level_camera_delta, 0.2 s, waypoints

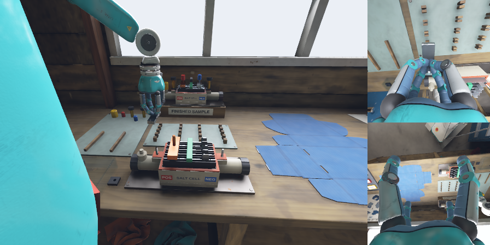R 254 -153 140, 0 100 0, -61 0 79, 126, tips 0 -73 123, 72 0 123, 0 72 123, -72 0 123. L -103 213 481, -1 100 0, 80 1 60, 2, tips 0 6 122, 7 0 122, 0 -9 123, -9 0 123. Base. Head 53 28. Camera 328, 0 47 88, 100 0 0

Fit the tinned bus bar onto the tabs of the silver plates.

R500500500500500500500m500500500 L543490461500502500498t500487492i484499490m501521486r522499485 B500500500
